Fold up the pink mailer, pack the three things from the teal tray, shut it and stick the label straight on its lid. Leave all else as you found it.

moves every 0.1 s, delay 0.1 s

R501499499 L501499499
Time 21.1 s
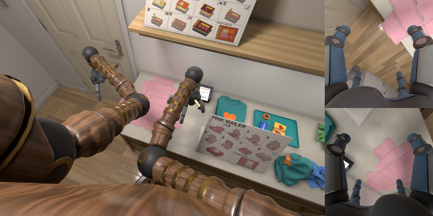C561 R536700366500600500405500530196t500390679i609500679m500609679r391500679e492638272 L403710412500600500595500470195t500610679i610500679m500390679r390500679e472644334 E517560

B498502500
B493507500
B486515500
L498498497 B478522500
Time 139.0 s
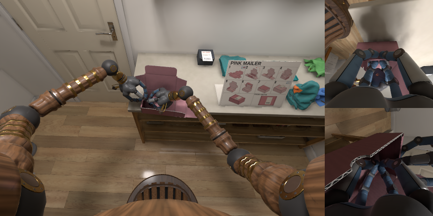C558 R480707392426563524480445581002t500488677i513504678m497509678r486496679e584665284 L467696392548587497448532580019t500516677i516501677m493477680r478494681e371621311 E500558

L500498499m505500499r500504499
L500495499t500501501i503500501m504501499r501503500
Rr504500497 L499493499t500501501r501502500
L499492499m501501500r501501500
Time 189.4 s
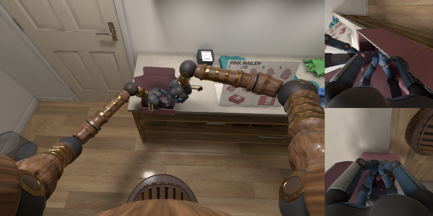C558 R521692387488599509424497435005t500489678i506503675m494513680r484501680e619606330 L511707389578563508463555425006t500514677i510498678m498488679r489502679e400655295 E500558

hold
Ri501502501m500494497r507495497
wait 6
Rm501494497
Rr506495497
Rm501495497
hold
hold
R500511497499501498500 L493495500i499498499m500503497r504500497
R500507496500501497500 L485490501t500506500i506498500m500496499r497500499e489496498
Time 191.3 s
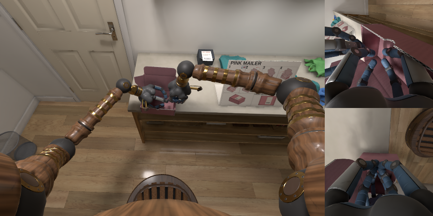C558 R521692384492599510424501435005t500488678i507504676m494513680r485497679e618605330 L500698388577563509464555425038t500530678i528497679m498472679r474502679e394654291 E500558

R500492496t500497500i505502502m499501499r499498499 L466469495t500500501i501502500m501498500r498499500e478489495
R499495497500500499500t500486501i516502502m499512500r490498500 L464470494t500498501m501501500e477488495
R500498498t500483499i523502501m499520501r484499500 L457473492t500497500i498501500e477490489
R500499498t500485500i518499501m503517501r486501501 L451476488i498501500r501500500e477492484
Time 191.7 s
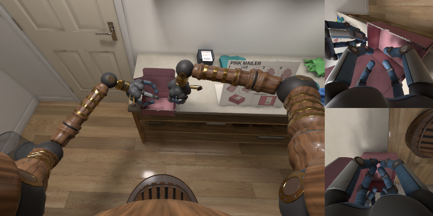C558 R521689384494599511424503435019t500480679i517506678m493518679r481495678e618603331 L484685386577563509464555425044t500532679i532498679m499469679r469501679e384651287 E500558

R500499498t500493500i510498501m504509500r492502501 L446478485m500501500e476492480
R500499498t500498501i502497501m504502500r498502501 L444480483t500499500m500501500e476492479
Rt500501500m503499500r501502500 L444481481m500501500e477491478
Rt500502500i499498500 L446481478t500499500i499501500m500501500r501499500
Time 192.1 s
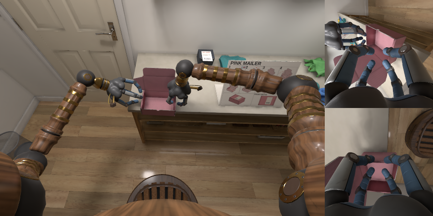C558 R521689383494599511424503435041t500470679i530504679m497530679r470497679e618603331 L460675380577563509464556425041t500530679i530499679m500470679r470501679e374648277 E500558

Ri499498500m501498500r501501500 L450483469500502501500t500499500m500501500
Ri498498500m501498500r501501500 L455485460499503502500
Rt500501500 L460487454499503502500i499500500e484494463
Rt500501500r501501500 L464488450499503502500e486493460
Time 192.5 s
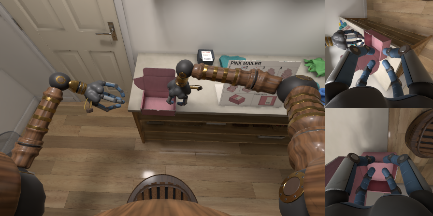C558 R521689383494599511424503435038t500471679i528501679m499528680r472498679e618603331 L439668365576564508462555426039t500529679i529500679m500471679r471500679e366646261 E500558

Rt500501500 L466488449499504502500e489493459
L466489450499504502500e491492461
Rt500501500i499499499m501499499 L470490455499504501500e492492465
L475492461499503501500e494492472
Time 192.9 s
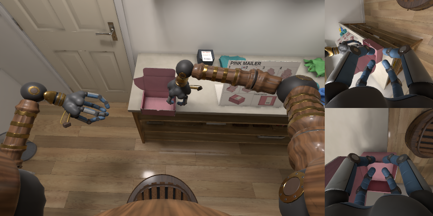C558 R521689384494599511424503435036t500472679i528501679m499528679r472499679e618603331 L423663344575566506458554427039t500529679i529500679m500471679r471500679e362644241 E500558

Ri499499500r501501500 L483494474e495493483
L492496486499502500500e493492494
L496498492499502500500e478476496
L496499492e465458493
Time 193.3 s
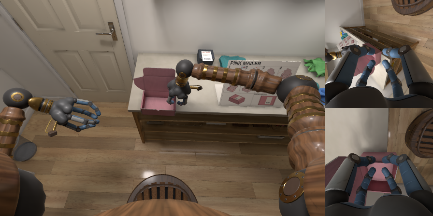C558 R521689384494599511424503435034t500473679i527500679m500527679r473500679e618603332 L417661334575566504456553428039t500529679i529500679m500471679r471500679e360641231 E500558

L496499494e474466495
hold
L501499499
hold
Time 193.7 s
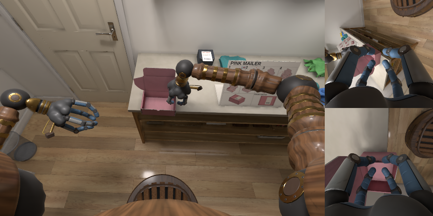C558 R521689384494599511424503435034t500473679i526500679m500527679r473500679e618603332 L416661332574567503455553428039t500529679i529500679m500471679r471500679e351629228 E500558

hold
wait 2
L502499498
hold
hold
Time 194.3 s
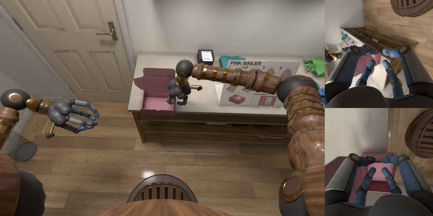C558 R521689384494599511424503435034t500473679i526500679m500527679r473500679e618603332 L416661332575567503456553428039t500529679i529500679m500471679r471500679e351629228 E500558

hold
R500507500500499500500
R500514500
R500516500500499501500
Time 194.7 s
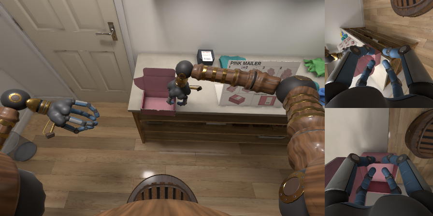C558 R521691384494599511424503435034t500473679i526500679m500527679r473500679e618604332 L416661332574567503456553428039t500529679i529500679m500471679r471500679e351629228 E500558

R499515500501498501500
R500515500
R500514500500499500500
R500508500
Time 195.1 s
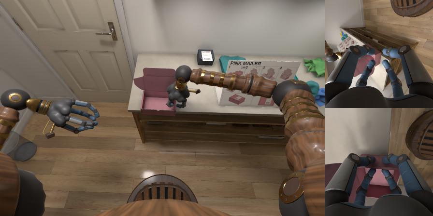C558 R520698384494599511426502433034t500473679i526500679m500527679r473500679e616608331 L416661332574567503455553428039t500529679i529500679m500471679r471500679e351629228 E500558

hold
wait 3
Rt500502500i497500500m500498500r503500500
Rt500505500i495500500m500496500r506500500
Ri495500500m500496500
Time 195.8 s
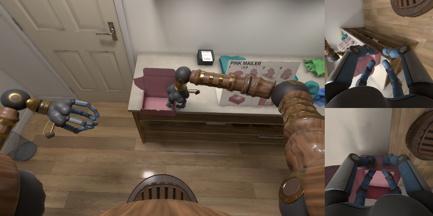C558 R520700385494599511426502433033t500474679i526500679m500526679r474500679e616609330 L416661332575567503456553428039t500529679i529500679m500471679r471500679e351629228 E500558

Rt500505500i494500499m500495500r506500499
Rt500505500i494500499m500495500r506500499
Rt500505500i495500500m500495500r505500500
Rt500501500i498500500m500495500r500499500
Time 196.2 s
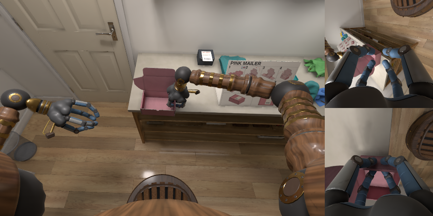C558 R520700385494599511426502433022t500480679i519500679m500521679r481500679e616609330 L416661332575567503456553428039t500529679i529500679m500471679r471500679e351630228 E500558

Rt500502499m500498499r502500499
Rt500509495i488501493m501489493r513499493
Rt500516491i478501486m501479487r523500486
Rt500520488i473501482m501473482r529499481
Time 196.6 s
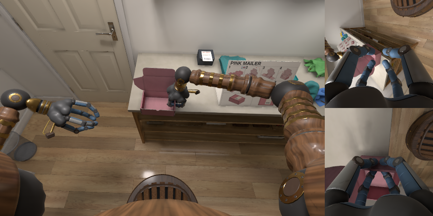C558 R520700385494599511426502433015t500483678i516499678m499517678r483501678e616609330 L416661332575567503456553428039t500529679i529500679m500471679r471500679e351630228 E500558

Ri477502485m503475484r527497482
Rt500516490i479504486r526495483
Ri479505487m504477485r525494483
Ri480506487r525493483
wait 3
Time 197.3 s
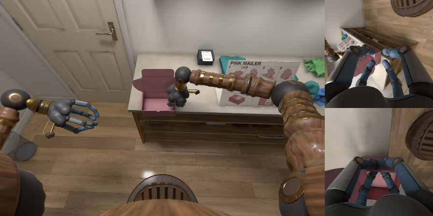C558 R520700385494599511426502433010t500485677i513497676m498515676r485503677e616609330 L416661332575567503456553428039t500529679i529500679m500471679r471500679e351630228 E500558

Ri480508487m505477485r525491483
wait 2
R496499502500502500500t499516490i480509487r526490483e494498505
R491499505500504500500
R487499508500506500500
R485499509500507500500t499516490i480510487m506477485r526489482
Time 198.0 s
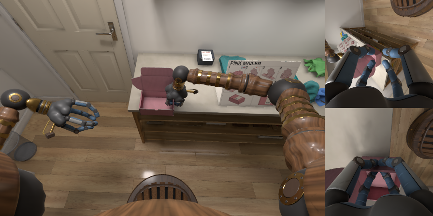C558 R517700386494599511423502436010t500485677i513497676m498515676r485503677e613608332 L416661332574567503455553428039t500529679i529500679m500471679r471500679e351629228 E500558

R483499510501507500500
R482499511501507500500t499516490i480511487r526488482
R483499510500508501500
R484499510500507501500t499516490i480512487r526487482
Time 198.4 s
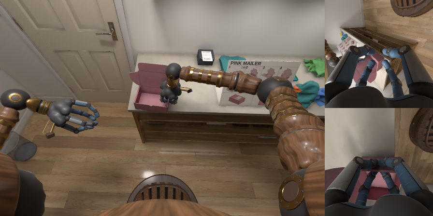C558 R509700391496599511417503445010t500485677i513497676m498515677r485503677e605610336 L416661332574567503455553428039t500529679i529500679m500471679r471500679e351629228 E500558

R486500508501506500500
R489499506501505500500
R494498503t499516490i480513487m507477485r526486482
Rt499516490r526485482
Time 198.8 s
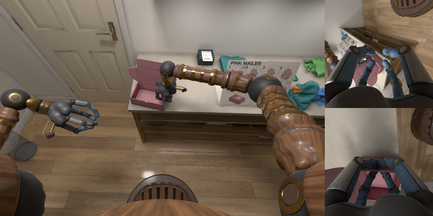C558 R504700395497599511412503452010t500485677i513497676m498515677r485503677e598611339 L416661332574567503455553428039t500529679i529500679m500471679r471500679e351629227 E500558

Rt499516490
Rt499516490i480514487
Rt499516489m508477485r526484481
Rt499516489i481515487
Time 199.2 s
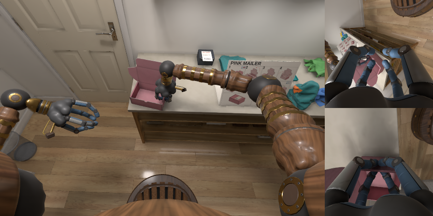C558 R504700395497599512412503452010t500485677i513497676m498515677r485503677e597611339 L416661332574567503455553428039t500529679i529500679m500471679r471500679e351629227 E500558

Rt499508495i490504494m504488493r515494491
Rt500500501i499500500m500499500r500501500
Rt500499500i501500500m500501500r499500500
Rt500499500i502501500m500502500r499499500
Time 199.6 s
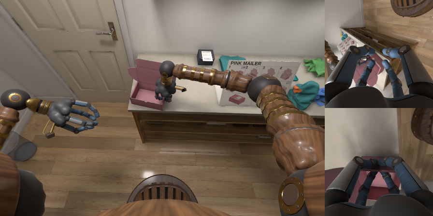C558 R504700395497599512412503452013t500484678i513496677m497516677r484504678e597611339 L416661332575567503456553428039t500529679i529500679m500471679r471500679e351629227 E500558

Rt500498499i502501499m501502499r499499499
Rt500498500i503501500m501502500r498499500
Rt500491500i511502501m502510500r490498500
Rt500489501i514503503m502510502r488496501
Rt500493501i510503502m502507502r492497501
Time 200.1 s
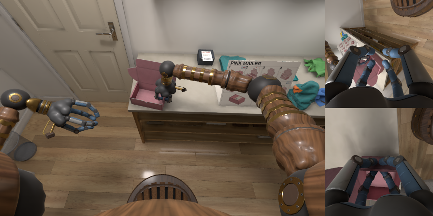C558 R504700395496599512412503452022t500479678i518497676m498520677r480503678e597611339 L416661332575567503456553428039t500529679i529500679m500471679r471500679e351629227 E500558

Ri504501502r497499501
hold
hold
hold
R500489497i500501500
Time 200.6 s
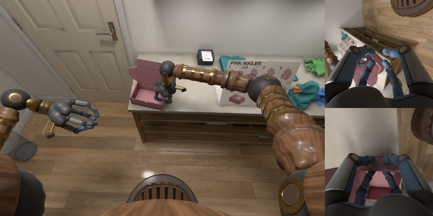C558 R504700395496599512412502452036t500472679i528499679m500527679r472500679e597611339 L416661332575567503456553428039t500529679i529500679m500471679r471500679e351629227 E500558

R499479495e501489505
R500472494e504485505
R504471492500501500500e507487503
R517474489499501500500
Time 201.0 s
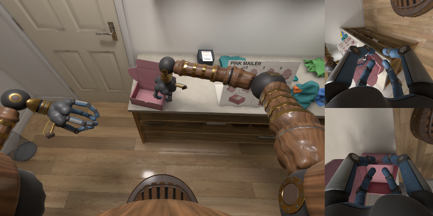C558 R503691393496599512412503452036t500472679i528500679m500527679r472500679e599607340 L416661332575567503456553428039t500529679i529500679m500471679r471500679e351630227 E500558

R533480485497502500500t500497500i503500500m500503500r497500500
R542483484496502499500t500492500i508500500m500509500r492500500
R546485486496502499500t500487500i514500500m500514500r487500500e534491485 L502499499
R547487495496503499500t500484500i517500500m500517500r483500500e531489486
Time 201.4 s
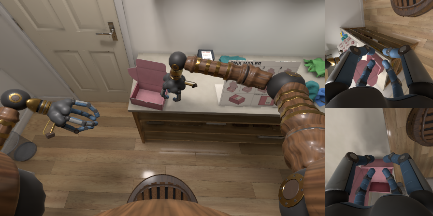C558 R517682387497600509411502455047t500466679i533500679m500533679r467500679e611604336 L416661332575567503456553428039t500529679i529500679m500471679r471500679e351630228 E500558

R547489506496503499500t500483500i518500500m500518500r482500500e526489488
R543491519497502499500t500483500i518500500m500518500r482500500
R539493529497502499500t500483500i518500500m500518500r482500500
R536495533497502499500t500483500i518500500m500518500r482500500
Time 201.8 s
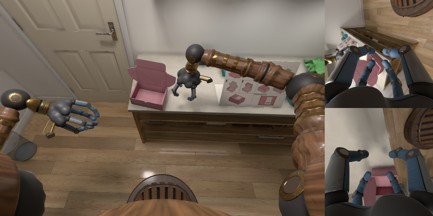C558 R536677392499600505409501458091t500444679i555500679m500554679r446500679e623599330 L416661332575567503456553428039t500529679i529500679m500471679r471500679e351630228 E500558

R534495534498502499500t500483500i518500500m500518500r482500500
R531495532499502499500t500487500i514500500m500514500r486500500
R527495527499501499500t500493500e496490506
R521496520499501499500
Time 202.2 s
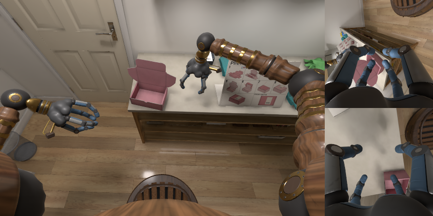C558 R550675407499600501408500461130t500425679i575500679m500574679r426500679e623596331 L416661332574567503456553428039t500529679i529500679m500471679r471500679e351630227 E500558

R514497513
R508499506
hold
R501499499
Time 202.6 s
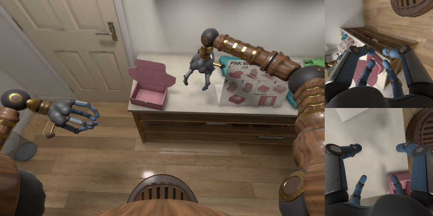C558 R555675412500600500408500461133t500424679i576500679m500576679r424500679e622593332 L416661332574567503456553428039t500529679i529500679m500471679r471500679e351630227 E500558

hold
hold
B505497502
B513491506
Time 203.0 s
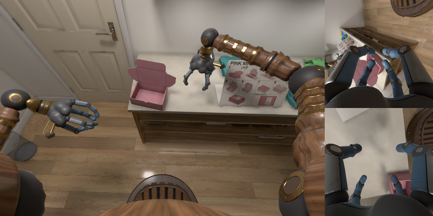C558 R555675412500600500408500461133t500424679i577500679m500576679r424500679e622593332 L416661332575567503456553428039t500529679i529500679m500471679r471500679e351630227 E500558

B522485510
B531479513
B538475515
B543472518
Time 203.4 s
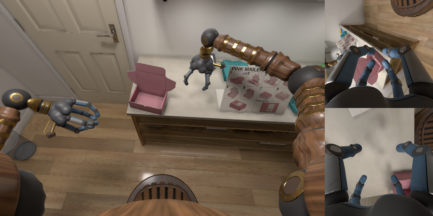C558 R556675413500600500408500461133t500424679i577500679m500576679r424500679e622594331 L417661333575567503456553428039t500529679i529500679m500471679r471500679e350630228 E500558

B545470519
B546470520
B545471520
B542472518
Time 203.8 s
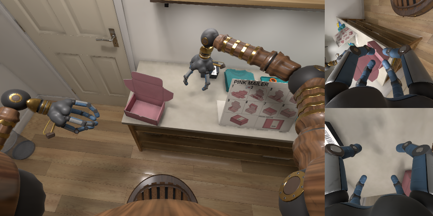C558 R555675412500600500408500461133t500424679i577500679m500576679r424500679e621593329 L416661332574567503455553428039t500529679i529500679m500471679r471500679e349630226 E500558

B538475516
B531479513
B523484510
B515490507
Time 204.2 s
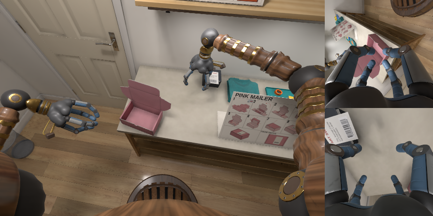C558 R555675411500600500408500461133t500424679i577500679m500576679r424500679e621593329 L416661331574567503455553428039t500529679i529500679m500471679r471500679e349629225 E500558

B506496503
B500496500
B497491500
B497483501
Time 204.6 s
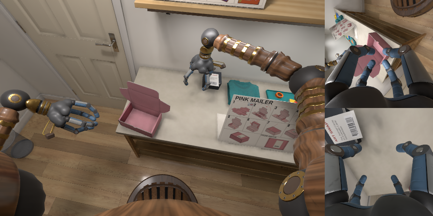C558 R556675412500600500408500461133t500424679i577500679m500576679r424500679e623593332 L416661332575567503456553428039t500529679i529500679m500471679r471500679e351630227 E500558

B496476500
B496469500
B494463500
B493458501
